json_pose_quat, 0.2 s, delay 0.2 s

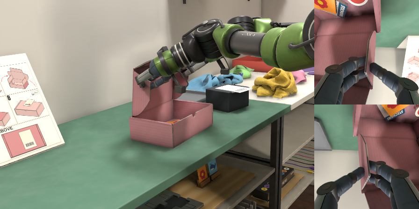R 505 -126 993, 83 16 -54, -19 98 0, 0, tips 0 -10 143, 12 6 146, -12 3 144. L 522 73 992, 78 -31 -54, 37 93 0, 0, tips 0 12 143, 12 -4 145, -12 -1 143. Base. Camera -4 892 1189, 50 -83 -26, -86 -50 -6
{"right": {"position": [0.505, -0.126, 0.993], "rotation": [0.478, -0.085, 0.873, 0.047], "gripper": 0.000, "thumb": [0.000, -0.010, 0.143], "index": [0.012, 0.006, 0.146], "middle": [-0.012, 0.003, 0.144]}, "left": {"position": [0.522, 0.073, 0.992], "rotation": [0.469, 0.167, 0.863, -0.090], "gripper": 0.000, "thumb": [0.000, 0.012, 0.143], "index": [0.012, -0.004, 0.145], "middle": [-0.012, -0.001, 0.143]}, "base": [0.000, 0.000, 0.000]}

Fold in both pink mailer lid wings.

{"right": {"position": [0.507, -0.112, 0.994], "rotation": [0.501, -0.034, 0.865, 0.020], "thumb": [0.000, 0.007, 0.135], "index": [0.012, -0.015, 0.134], "middle": [-0.012, -0.005, 0.140]}, "left": {"position": [0.522, 0.060, 0.994], "rotation": [0.494, 0.116, 0.859, -0.067], "thumb": [0.000, -0.003, 0.135], "index": [0.012, 0.016, 0.133], "middle": [-0.012, 0.004, 0.141]}}
